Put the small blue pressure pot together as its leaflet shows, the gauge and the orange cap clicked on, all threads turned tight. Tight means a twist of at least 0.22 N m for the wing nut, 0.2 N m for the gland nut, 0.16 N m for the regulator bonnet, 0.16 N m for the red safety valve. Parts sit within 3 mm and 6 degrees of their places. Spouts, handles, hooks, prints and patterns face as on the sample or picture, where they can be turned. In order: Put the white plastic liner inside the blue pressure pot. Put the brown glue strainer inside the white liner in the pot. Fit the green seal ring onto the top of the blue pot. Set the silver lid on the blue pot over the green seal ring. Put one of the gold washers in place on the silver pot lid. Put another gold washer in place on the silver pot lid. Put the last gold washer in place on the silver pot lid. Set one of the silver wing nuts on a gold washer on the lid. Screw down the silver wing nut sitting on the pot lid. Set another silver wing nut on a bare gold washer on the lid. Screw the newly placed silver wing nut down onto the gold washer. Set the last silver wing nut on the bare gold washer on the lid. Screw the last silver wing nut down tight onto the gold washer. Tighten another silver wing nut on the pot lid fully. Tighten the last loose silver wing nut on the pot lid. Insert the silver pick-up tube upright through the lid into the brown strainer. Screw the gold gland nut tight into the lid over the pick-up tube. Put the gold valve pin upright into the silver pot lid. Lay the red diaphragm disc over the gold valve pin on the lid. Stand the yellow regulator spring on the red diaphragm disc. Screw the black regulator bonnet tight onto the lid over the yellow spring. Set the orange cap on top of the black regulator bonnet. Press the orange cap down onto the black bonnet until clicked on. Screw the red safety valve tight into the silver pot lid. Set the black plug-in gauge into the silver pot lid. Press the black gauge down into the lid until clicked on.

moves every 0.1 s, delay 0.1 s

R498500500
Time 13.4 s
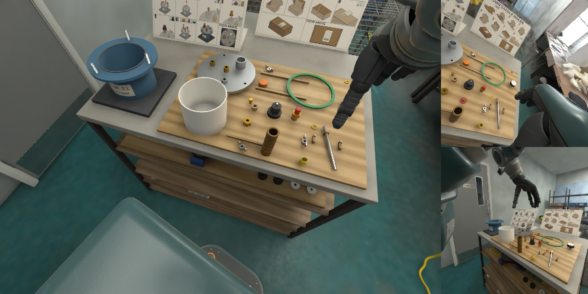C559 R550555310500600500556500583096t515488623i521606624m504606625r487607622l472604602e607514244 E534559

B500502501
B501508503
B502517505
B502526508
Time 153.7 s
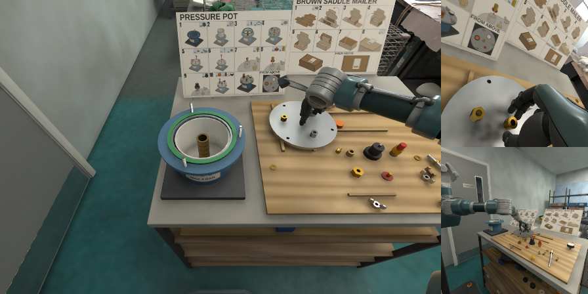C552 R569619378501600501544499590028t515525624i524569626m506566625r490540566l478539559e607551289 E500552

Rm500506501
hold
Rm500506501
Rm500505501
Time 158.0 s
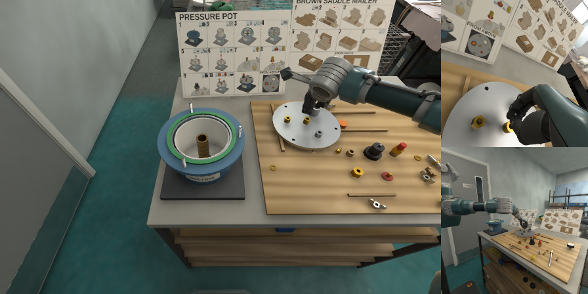C552 R570612378500600500544500590000t516553618i524557623m506556621r491541558l480538554e607549287 E500552

hold
hold
R499500499
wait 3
R499494499500501500500t500494502i500506502m500506505r499499506l500501505
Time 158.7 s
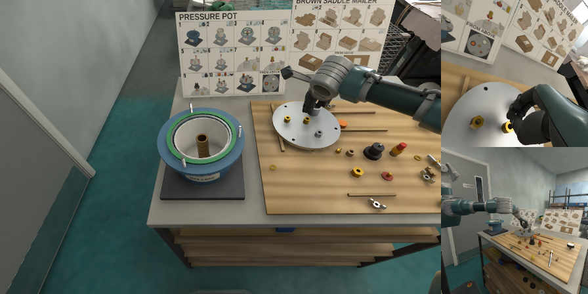C552 R570612378500600500544500590000t516553618i524557623m506556621r491541557l479538554e607549287 E500552

R500488499500503500500t499471507i501512503m500512505
R501488499500507500500t499471506i501512502m500513504
R502493498500512500500i500508501m500508501r500500502
R503497498500515500500t500492501i499502500r500500502l501500501
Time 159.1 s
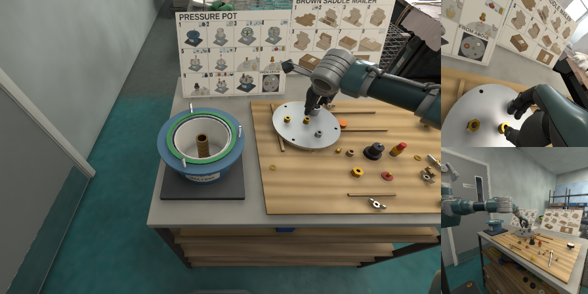C552 R571608378500600500554500584028t515526624i525569626m506569626r490540563l478539559e606548288 E500552

R503499498500516500500r500500502e493498508
R503501498500515500500r500500502
R503502498500513499500i500500499
R502505498500508499500
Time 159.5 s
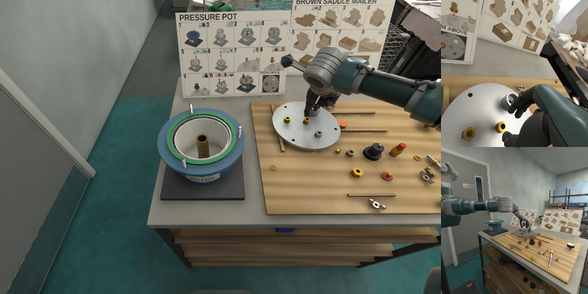C552 R573609378500600500571500570030t515524624i524569626m506570626r490540566l479539560e603548291 E500552

R500507499500504500500
R499505499
R499501499
hold
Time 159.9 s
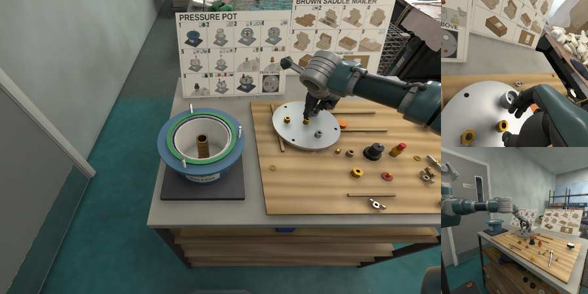C552 R573611378500600500573500568030t515524624i524569625m506570626r490540566l479539560e603549292 E500552

hold
R499504499
R499510499
R499515499
R499516499
